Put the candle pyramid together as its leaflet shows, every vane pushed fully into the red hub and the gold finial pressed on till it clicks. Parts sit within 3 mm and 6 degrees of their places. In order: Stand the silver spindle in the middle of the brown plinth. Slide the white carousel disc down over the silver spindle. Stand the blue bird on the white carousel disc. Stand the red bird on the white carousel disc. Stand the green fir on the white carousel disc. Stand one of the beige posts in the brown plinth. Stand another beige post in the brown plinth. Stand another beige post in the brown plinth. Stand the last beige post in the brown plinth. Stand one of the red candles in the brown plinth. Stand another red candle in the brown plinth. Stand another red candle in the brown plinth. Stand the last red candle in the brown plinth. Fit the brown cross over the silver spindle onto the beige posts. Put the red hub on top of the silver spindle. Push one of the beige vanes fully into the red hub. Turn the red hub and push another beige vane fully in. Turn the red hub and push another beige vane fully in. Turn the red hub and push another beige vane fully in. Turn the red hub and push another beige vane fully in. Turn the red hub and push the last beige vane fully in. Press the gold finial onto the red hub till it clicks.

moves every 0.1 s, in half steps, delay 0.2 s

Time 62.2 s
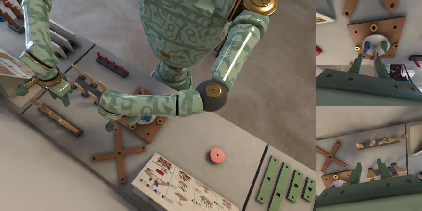C566 R416654316485598485415495553046e410595397 L491671312530593522444499583038e543608305

R496534461492516497500 L617484452499550506500
R495526479496508499500 L615484451497550506500
R497512493 L615484451497548506500
R500502500498500500500 L615482453499548506500
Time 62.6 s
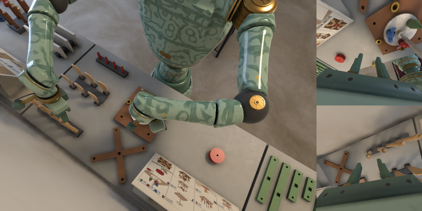C566 R416659305486598483425500566046e418599386 L512667303529595510472498596038e568605296

L611476453499548506500
L604466456497548508500
L594458458497546508500
L570462468497536504500
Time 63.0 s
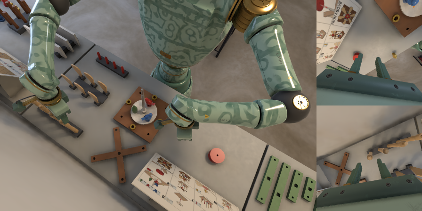C566 R416660304486597483426501567046e419600385 L539662291524597497512500599038e594604297

L546470481498524502500
L522484491500512500500
L507494497
R500500500
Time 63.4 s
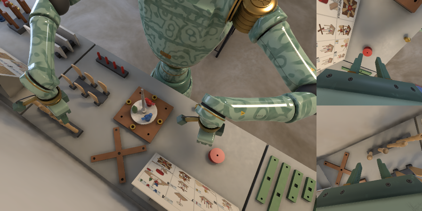C566 R416660304486597483426501567046e419600385 L552654286519598490535503594038e612601302

hold
R500502500
R496518499500500502500
R490538496
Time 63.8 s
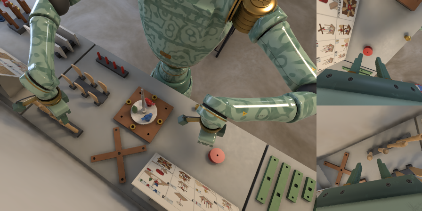C566 R416661304486597483426501567046e419600385 L552654285519598490535502593038e613601303

R487554492
R485560490
R489562490
R491556493
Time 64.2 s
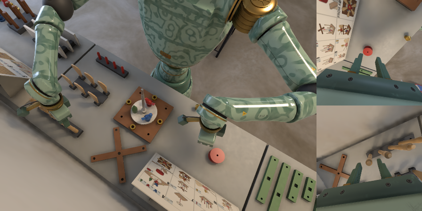C566 R414670302485597483426500567046e421604384 L552654285520598490535502594038e613601302

R493542495
R495528495
R498514498
hold
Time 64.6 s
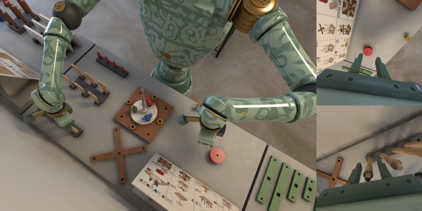C566 R412681301485597483426501567046e426611381 L552654285519598490535502594038e613601302

hold
R500498502500500502460
R500498500500500502460
R500498500500500500473
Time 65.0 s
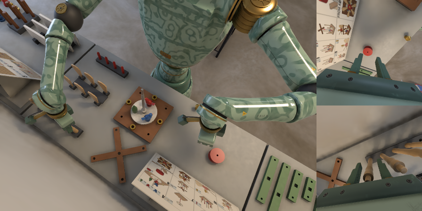C566 R412682300485597483426501567043e427612380 L552654285519598490535502594038e613601302

hold
hold
hold
R500480500
R504460501500498500500
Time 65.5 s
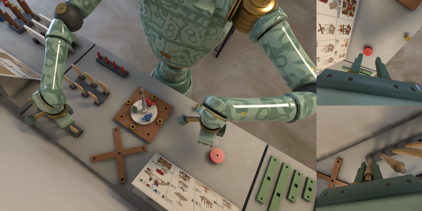C566 R412682300485597483426500567018e427612380 L552654285519598490535502594038e613601302

R524448500500486500500e480468509
R551450500500472500500
R583460497500454498500
R608472495502440498500
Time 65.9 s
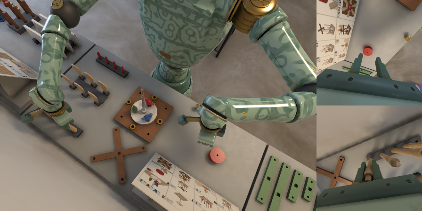C566 R414675300485597482423500564018e424608381 L552654285519598490535502594038e613601302

R620484497502432500500
R624492497500432500500
R624496497500432498500
R624496497500432498500
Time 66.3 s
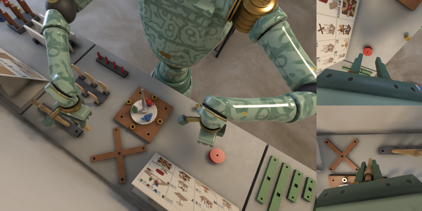C566 R435668299493597478404500527018e423605382 L552654285520598490535502594038e613601302

R622496497500432498500
R622496499500432498500e541504468
R623496501500432500500
R621496501500432500500
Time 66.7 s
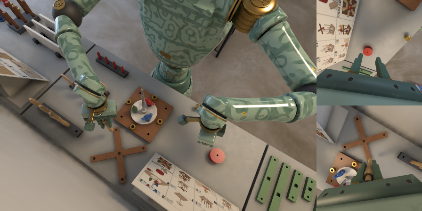C566 R458668299504597477401500483018e429608377 L552654285520598490535502594038e613601302

R621500501500434500500
R615506500500436500500
R589522502500450500500
R556536503498468500500
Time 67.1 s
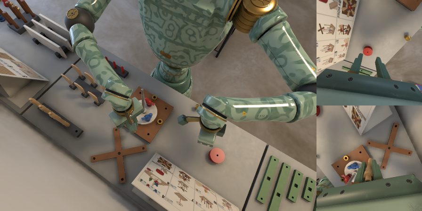C566 R487667299515597483426500432018e441609370 L552654285520598490535502594038e613601303

R526528500498486498500
R508512501
R498504500500500500500
hold
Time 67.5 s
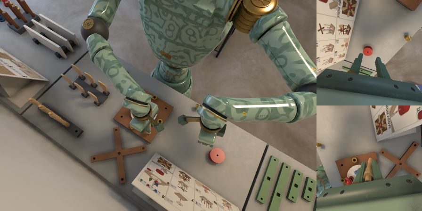C566 R501673299520597488447500415018e451614367 L552654285520598490535502594038e613601303

R500500502
hold
hold
hold
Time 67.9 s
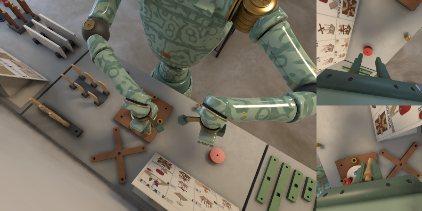C566 R501674299520597488447500415018e451614367 L552654285519598490535502594038e613601303

R498504500
R498512502
R498514502
R498512502
R500512500
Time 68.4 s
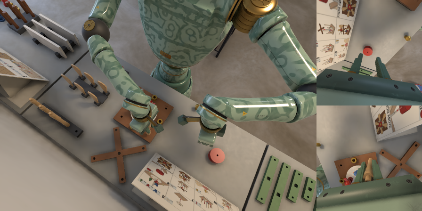C566 R501675299520597488447500415018e451615367 L552654285519598490535502594038e613601303

R502514500
R500516502
R500514502
R500508502
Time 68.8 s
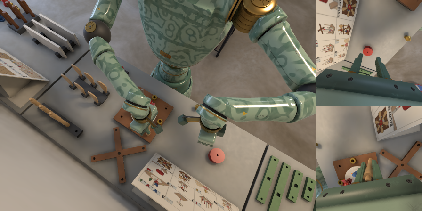C566 R501678299520597488447500415018e452617367 L552654285519598490535502594038e613601303

hold
hold
R500500500500500500511
hold
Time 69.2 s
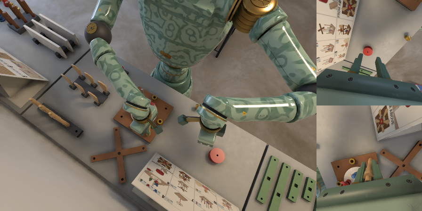C566 R501680299520597487447500415018e452618367 L552654285519598490535502594038e613601303

hold
hold
R500496502
R497480504
R493460505
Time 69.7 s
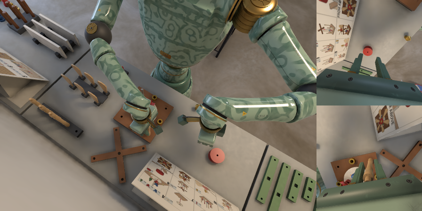C566 R500680299520597487447500415029e452618367 L552654285519598490535502594038e613601303

R487434508
R482416511
R474408514500504500500
R461414514500514500500
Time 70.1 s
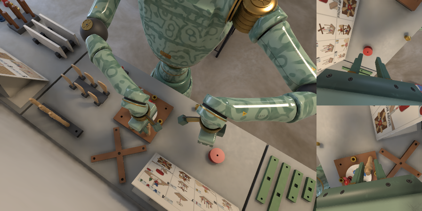C566 R499674300520597487447500415029e448614368 L552654285519598490535502594038e613601303

R429440513502534500500e440452523
R397468514502556498500
R378488513502566498500
R375498513502566500516
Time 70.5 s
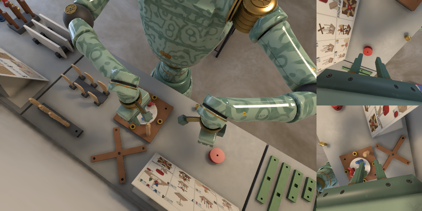C566 R490655303517597484437499423029e438603370 L552654285519598490535502594038e613601302

R376502513500566500500
R376504515500568500500
R376502515502568500500
R378498515502566500500
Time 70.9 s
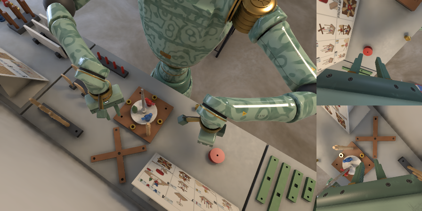C566 R463654305509597478407500462029e423600381 L552654285519598490535502594038e613601302

R380494516500564502500
R388494517500560502500
R407494514500550500500
R423496510500542500500
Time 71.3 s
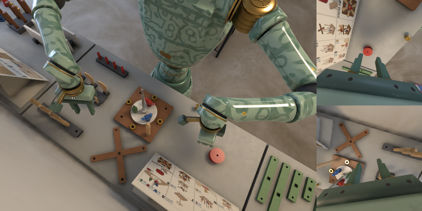C566 R437654308498597477401501511045e415597390 L552654285519598490535502594038e613601302

R415504511500546502500
R403512511502554502500
R416526509500546500500
R441534503500530500500
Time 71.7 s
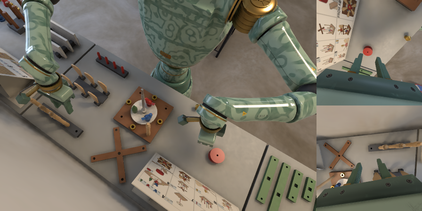C566 R420654310491597479409501541045e412596394 L552654285519598490535502594038e613601302

R469526501500516502500
R490512498
hold
hold
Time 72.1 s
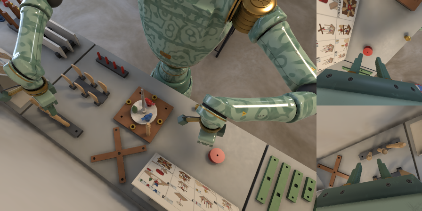C566 R404659311486597483425501566045e412598393 L552654285520598490535502594038e613601302

hold
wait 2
R498520498
R495542495
R493556493
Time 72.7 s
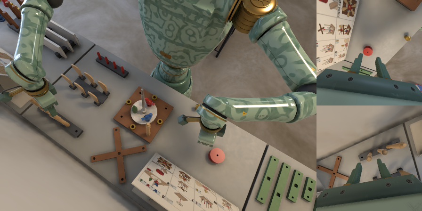C566 R403660311485597483426500567045e413599393 L552654285519598490535502594038e613601302

R491560491
R491560491
R491554493
R493542495
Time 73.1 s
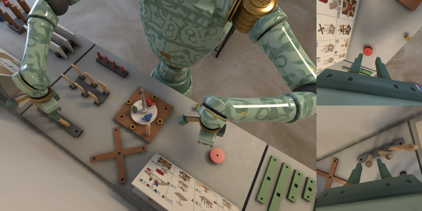C566 R402672309485597483426500567045e416605390 L552654285520598490535502594038e613601302

R497528495
R498514498
hold
hold
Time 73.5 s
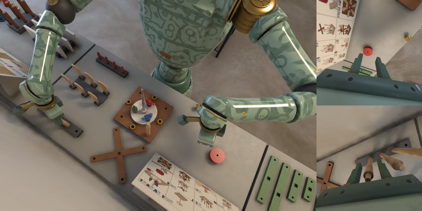C566 R400681308485597483426500567045e419610387 L552654285519598490535502594038e613601302

R500498500500500500460
R500498500500500500460
R500498500500500500464
R500498502
